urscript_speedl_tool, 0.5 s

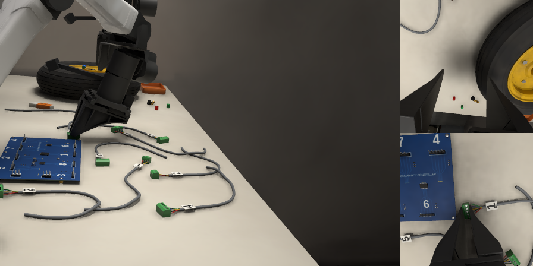R -239 286 1022, -30 95 -8, -36 -4 93, 11. L -259 185 1368, -4 100 5, -27 -5 96, 75. Camera 1109, 3 25 97, 99 -11 0

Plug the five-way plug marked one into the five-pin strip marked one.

speedl(in_tool([0.025, -0.047, -0.065, -0.32, -0.05, 0.94]), a=5) # right
rq_move(250) # right
speedl(in_tool([0.000, 0.000, 0.000, 0.00, 0.00, 0.00]), a=5) # left
rq_move(0) # left
